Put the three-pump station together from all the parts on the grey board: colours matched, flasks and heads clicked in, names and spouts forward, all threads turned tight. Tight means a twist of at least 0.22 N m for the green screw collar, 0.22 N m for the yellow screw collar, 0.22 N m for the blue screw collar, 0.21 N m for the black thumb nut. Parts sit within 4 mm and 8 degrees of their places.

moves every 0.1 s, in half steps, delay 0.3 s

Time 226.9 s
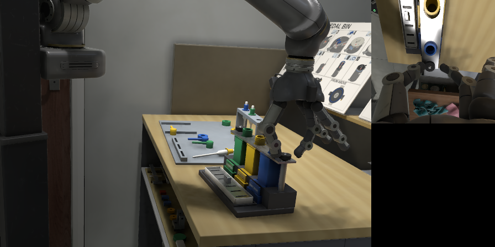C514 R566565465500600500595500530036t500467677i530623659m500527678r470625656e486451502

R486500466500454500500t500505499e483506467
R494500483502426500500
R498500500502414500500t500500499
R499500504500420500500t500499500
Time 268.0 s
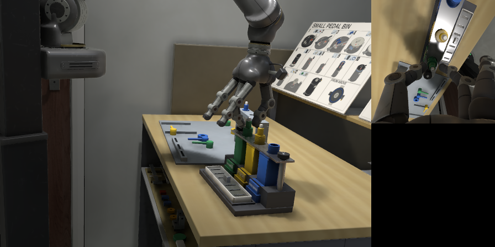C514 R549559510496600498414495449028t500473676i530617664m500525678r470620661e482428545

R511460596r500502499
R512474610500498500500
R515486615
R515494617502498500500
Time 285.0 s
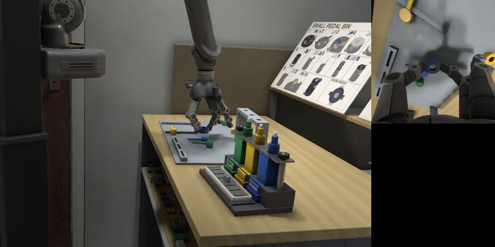C514 R524583598505600504579494561032t500471675i530602674m500526678r470598675e481429562

R512380463
R516392443500502502500
R524408421500504502500
R530436401500506502500
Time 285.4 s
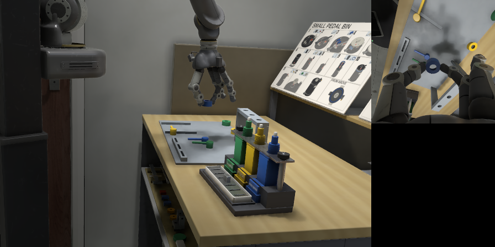C514 R526556592505600503580494560032t500471675i530602674m500526678r470596676e466415552

R533466388500506502500
R535488380498506502500
R537498377498506500500
R535502378500506500500
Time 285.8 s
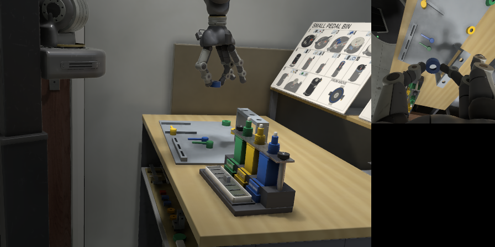C514 R531542572505600504582494557032t500471675i530602674m500526678r470596676e457410543

R535502378500506500500e514514450
R535502378498506500500e515518448
R535502378498506500500e516520451
R535502378500506498500
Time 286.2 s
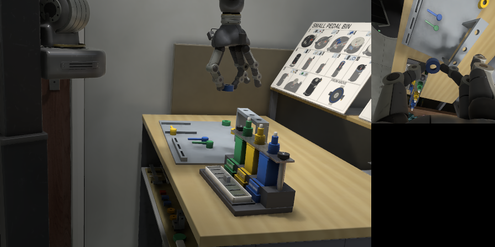C514 R539542545505600504584494554032t500471675i530602674m500526678r470596676e459412533

R535502380500506498500
R535502380498506500500
R537502379498506500500
R535504380500506498500
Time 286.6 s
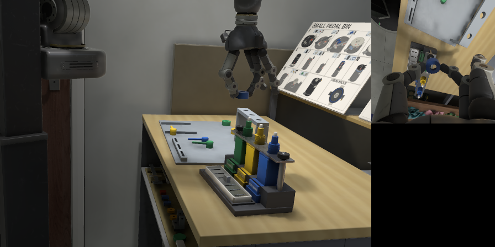C514 R547542518505600503586494550032t500471675i530602674m500526678r470596676e463417522

R533506378500506498500
R532512386
R529522399498504498500
R521530428
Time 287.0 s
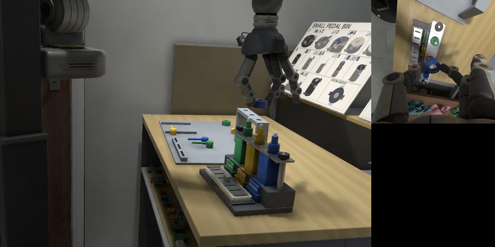C514 R555543491505600503589494546032t500471675i530602674m500526678r470596676e468425511

R512532461500502498500
R505526485
R501514496
R500506500
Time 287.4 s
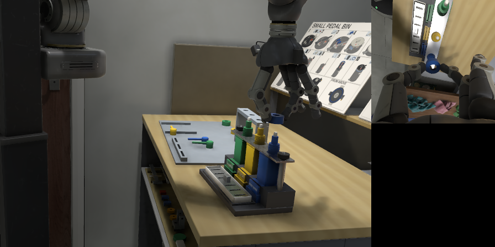C514 R560549475505600503590494544032t500471675i530602674m500526678r470596676e474435503

hold
hold
R500500502
hold
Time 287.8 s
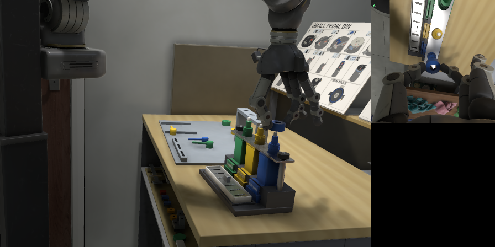C514 R560551474506600503590494544032t500471675i530602674m500526678r470596676e474436503

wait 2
R498512500500500502500
R498526498502500502500
R500536498
R500536500
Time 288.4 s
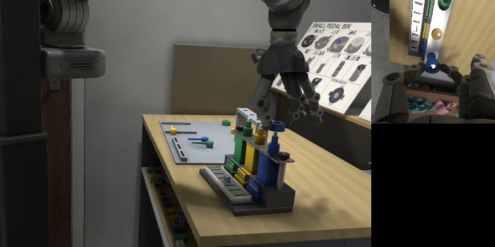C514 R560552474505600503590494544032t500471675i530602674m500526678r470596676e475436503

R498530502
R500522502500502500500e504512489
R500512500500508500500
R500504498500518500500
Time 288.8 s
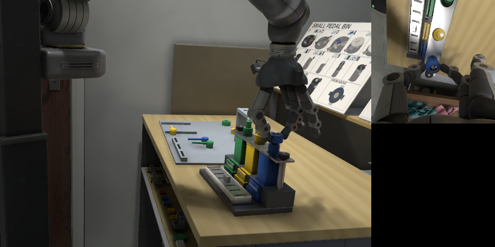C514 R560560474505600504590494544032t500471675i530602674m500526678r470596676e477440501

R498502500500538500500
R498502500500558500500
R498502500500578500500
R500502502500596500500
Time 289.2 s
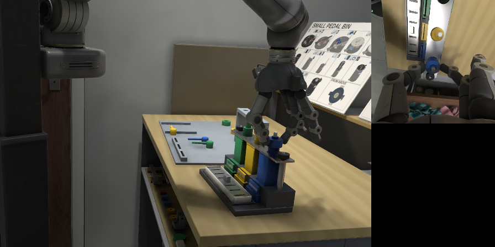C514 R560561474505600503596494529032t500471675i530602674m500526677r470596676e477440501

R498502502500602500500
R498502502500602500500
R500502502500606500500
R500502502498608500500
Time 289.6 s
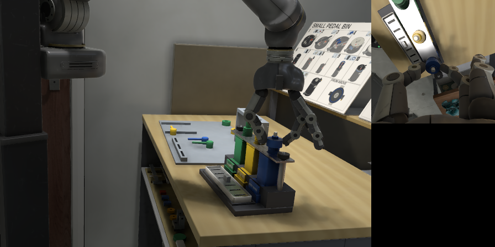C514 R560561474506600499593494463032t500471675i530602674m500526677r470596676e480438509

R500502502498608500500
R500502502500608500500e525512538
R500502502500608500500
R500502500500608500500
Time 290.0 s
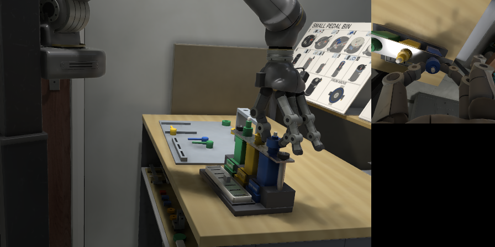C514 R560561474504600494537493407032t500471675i530602674m500526678r470596676e486438519

R500502502500608500500
R500502502500606500500
R500502500500572500500
R500502500500528502500
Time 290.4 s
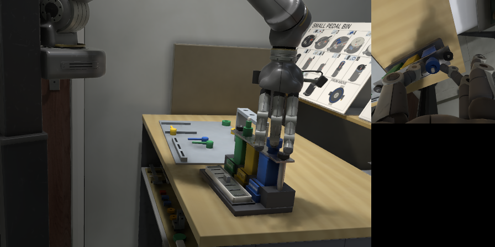C514 R560561474499600494457494410032t500471675i530602674m500526678r470596676e491442527

hold
hold
Rt500508498i500506497m500489497r500499501
R500502500500498500500t500503499i500502499m500495499r500499500
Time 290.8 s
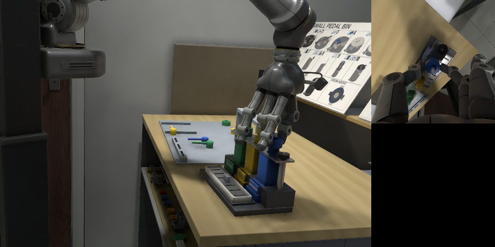C514 R560561474496600495430494429032t500471675i530602674m500526678r470596676e493444530

Rt500499500i500499501m500501500r500500499
Rt500498500m500502500r500501500
R498500492505500497500t500497500m500503500r500501500
R500498482511500494500t500497500
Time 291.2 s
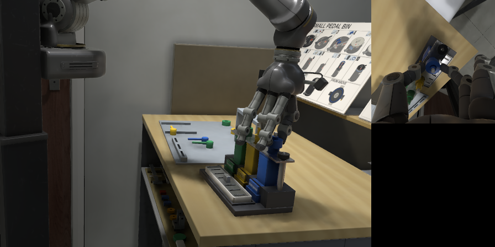C514 R560561474496600495431494428033t500470675i530604673m500527678r470594676e493444530

R503496467509500494500i500504498m500502500r500505497
R504498454t500499500
R492500453t500501500m500501500r500504498
R478502456
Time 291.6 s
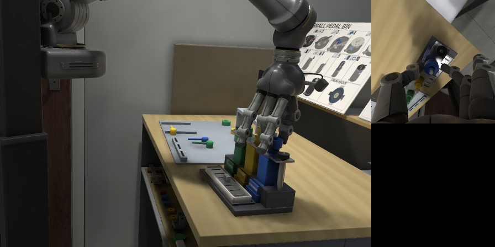C514 R560561471500600500430499428042t500465676i530604673m500530678r470597675e492445525

R462500467t500505499
R451502482t500507499
R446502506t500507499e477466499
R453504527t500504499
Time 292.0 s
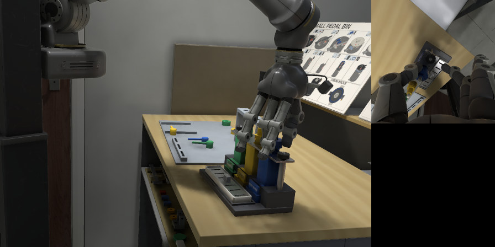C514 R557561462500600500430500429046t500462676i530604673m500531678r470601673e491446520

R470500539
R486502548
R504500548t500498501
R520500545t500496501
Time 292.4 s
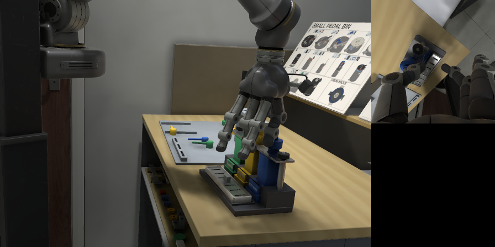C514 R548562465500600500430500429037t500470674i530604673m500531678r470601673e487439521

R536500533t500494502
R549500520t500492502
R553500499t500491502
R548500475t500493501
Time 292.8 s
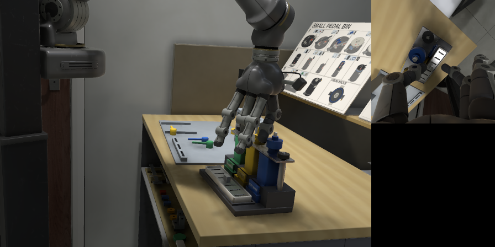C514 R550561474500600500430500428035t500472674i530604673m500531678r470601673e488438527

R531502463
R517500455
R500500453t500502500
R482500457
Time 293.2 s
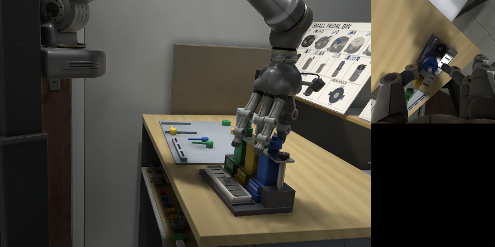C514 R559562471499600500431500428045t500462676i530604673m500531678r470601673e492444524

R466498466t500505500
R453498480t500507499
R447500501t500508499
R450502525t500508499i500504497r500503498
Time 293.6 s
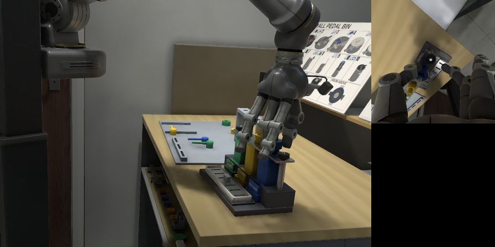C514 R558561462500600500430500428047t500460677i530604673m500531678r470601673e491446520

R466498542t500503499
R482500547
R500500547t500498500i500505497
R518500543t500497501
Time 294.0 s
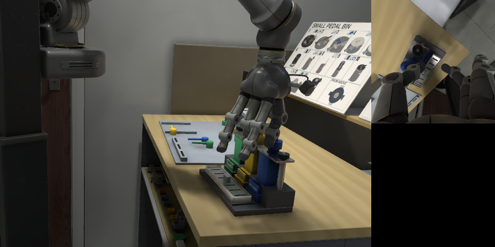C514 R548561465500600500430500429037t500471675i530604673m500531678r470603672e487439522

R534500535t500495501
R546500523t500493502
R551500501t500492502
R549500479t500493502
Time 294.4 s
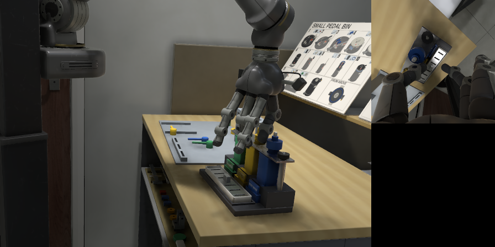C514 R550561474500600500430500428035t500473674i530608670m500531678r470604671e488438527

R535502464t500496501
R519500455
R500500453e499514466
R484500456t500502499
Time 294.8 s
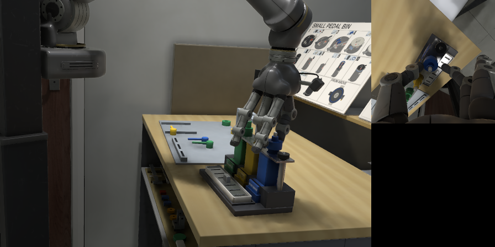C514 R559562472499600500431500428044t500463676i530609670m500531678r470604671e492444525

R468500464t500504499
R456500477t500507499
R449500499t500508498
R450502523t500507498
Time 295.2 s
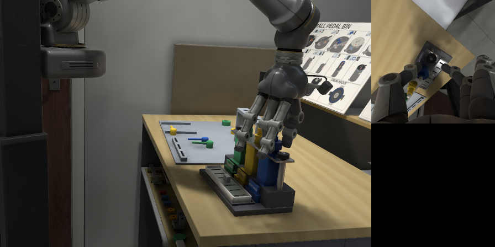C514 R558561462500600500430500428048t500460677i530609670m500531678r470604671e491446519

R464500541
R481500545t500501500
R499500543t500499501i500505497m500501500r500506497
R514500544t500497502
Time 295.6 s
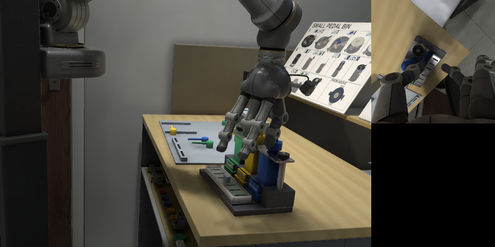C514 R548561465500600500430500429038t500469674i530609670m500531678r470604671e487439521

R531500538t500494502
R544500525t500492502
R550502503t500491502
R546504488t500492502
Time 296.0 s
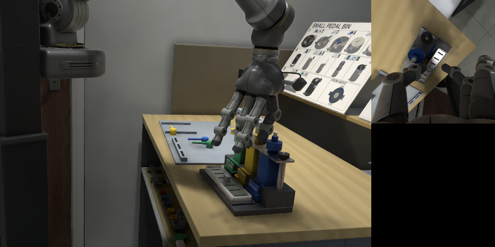C514 R549561473500600500430500428036t500472674i530611668m500531678r470609669e487437526

R533510491495500503500
R519512502491500506500
R508510508t500501500i500502498r500501499
Rt500502499i500507495r500508494
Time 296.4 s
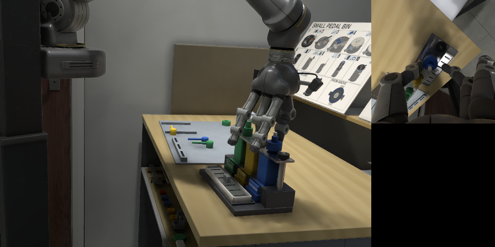C514 R559562473498600499431498428045t500463676i530612668m500532678r470609668e492444527

Rt500503499i500510492r500511492
Rr500510492
Ri500509493r500508494
Rt500501500i500505496r500505496
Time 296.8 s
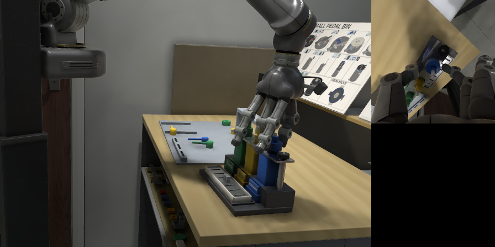C514 R559564474497600496431495428044t500464676i530615665m500532678r470616664e493445528

R501500496i500505496
R503492477503500497500r500501499
R503486456507500494500
R495490448507500494500i500502498
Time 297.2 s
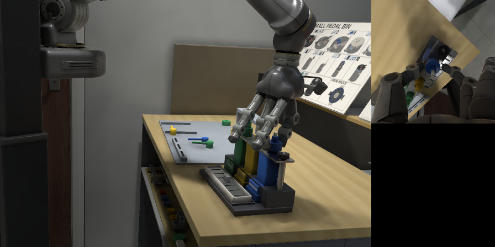C514 R560563474497600496431495428042t500466676i530623659m500532678r470624658e494445528

R483496450
R468498464
R456500479t500505499i500503497
R450502497
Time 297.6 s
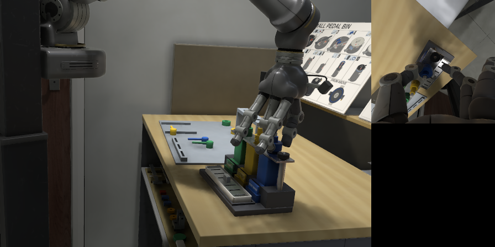C514 R559562464500600500431500428046t500462676i530623659m500532678r470624657e492446521

R449504519t500506499
R458502540
R477498546t500500501
R498502546
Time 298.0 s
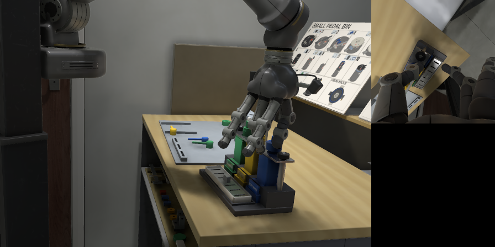C514 R550562462500600500430500429041t500468675i530622659m500532678r470624657e488441520

R513502542t500497501e500494520
R529502539t500493502e507506515
R542500526t500492502e516518509
R553502507t500489502
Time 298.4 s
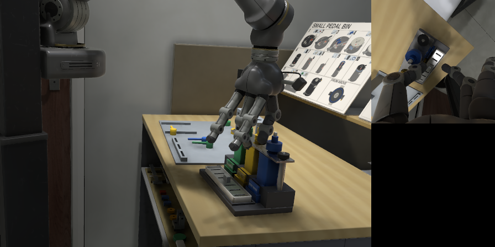C514 R548561471500600500430500428036t500472675i530622659m500532678r470624657e487437525

R556506492498500500500t500485503
R535512492495502503500t500489502
R517516502491502506500
R508508507t500499500
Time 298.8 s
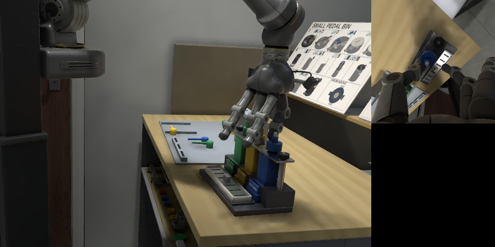C514 R557561474500600500431500428042t500466676i530622659m500532678r470624657e490442526

R503504503498500502500t500504499
R500502498t500505499
hold
hold
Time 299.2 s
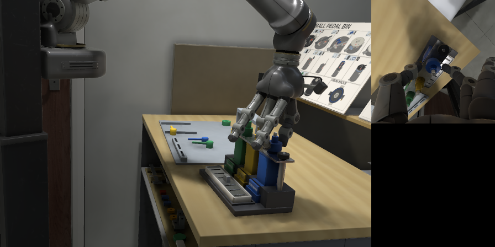C514 R560563474496600496430495428047t500461677i530622659m500532678r470624657e494445528

hold
Rt500504500i500502498m500496500
Rt500505500m500495500
Rt500505500
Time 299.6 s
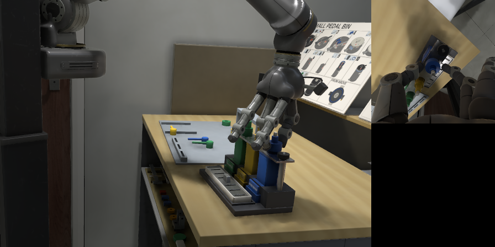C514 R560564474496600496430495428043t500465676i530622659m500532678r470624657e494446528

R500500500500502500500t500505500i500503497m500495500
Rt500504499m500495499
Rt500511496i500500499m500483494r500495504
R500500500500502500500t500519493i500497503m500471488r500493506
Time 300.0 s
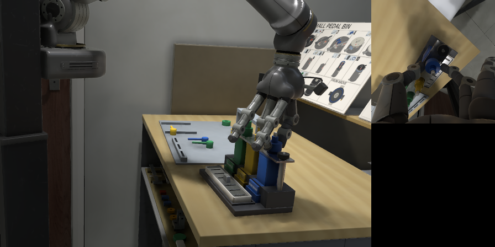C514 R560564474496600496430495429035t500469676i530621660m500528678r470624657e494446528

R500500500500506500500t500522492i500494505m500468486r500492506
R500498500500512500500i500494505m500467486r500492506
R500498500500522500500i500493505r500492506
R500498500500534500500i500494504m500468487r500492505
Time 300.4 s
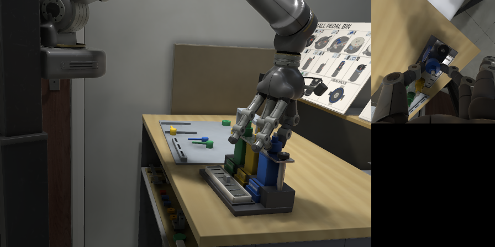C514 R560564474496600497428495430031t500471675i530617664m500526677r470618662e494446528

R500498500500546500500i500495503r500492505
R498498500498550500500i500495503r500492505
R498498500498550500500i500495503r500492505
R500498500500542500500i500495503r500492505
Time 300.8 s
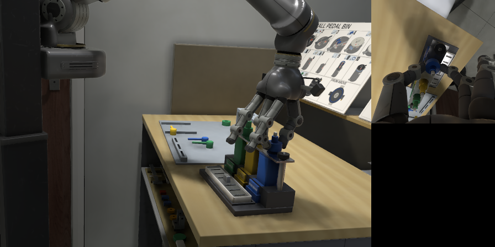C514 R560564474495600498414495450030t500471675i530609670m500525677r470608669e495447530

R500500498500528500500i500495502r500493504
R500500500500516500500
Ri500496502
Ri500495502
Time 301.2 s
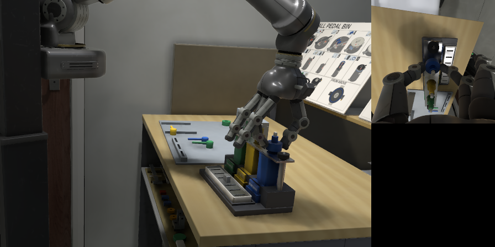C514 R560564474494600499403494476030t500471675i530602673m500525677r470599675e497449532

hold
Rt500516495i500498501m500476491
Rt500506499i500502499m500491498
Rt500499500i500503499m500501500
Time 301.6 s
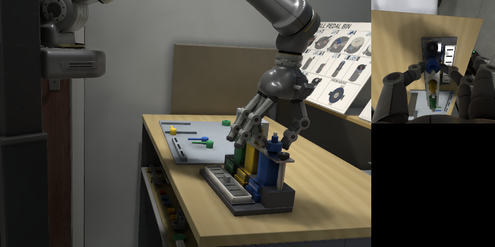C514 R560564474494600499403494478031t500471675i530597675m500525677r470597676e497449532

Rt500498500m500502500
Rt500497500m500502500
Rt500496500m500503500
hold
Ri500505497m500503500r500505497
Ri500515491m500503500r500516491
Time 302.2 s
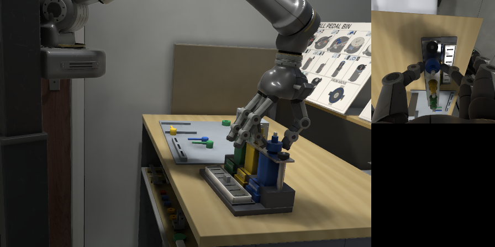C514 R560564474494600499402494479037t500468676i530599674m500528678r470597676e497449532

R500496500t500497500i500516490m500505500r500517490
R500480500i500516489r500515490
R499458504500498500500i500511491r500511492
R499434525500490498500i500508493r500510492
